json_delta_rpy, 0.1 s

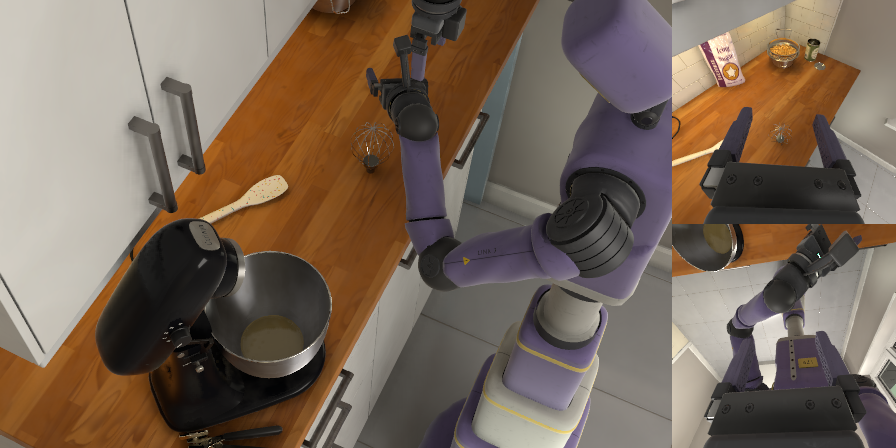R 327 27 607, 0 0 -100, 0 -100 0, 68. L 427 -100 401, 55 -76 -35, -83 -56 -8, 68. Camera 39 930 1534, 25 -51 -82, -90 -44 1

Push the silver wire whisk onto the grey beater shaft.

{"right": {"position": {"x": 0.1, "y": -1.6, "z": 0.0}, "rotation": {"roll": 0.2, "pitch": 0.0, "yaw": 0.0}}, "left": {"position": {"x": 1.4, "y": -3.8, "z": -0.2}, "rotation": {"roll": -0.4, "pitch": 0.5, "yaw": 0.4}}}
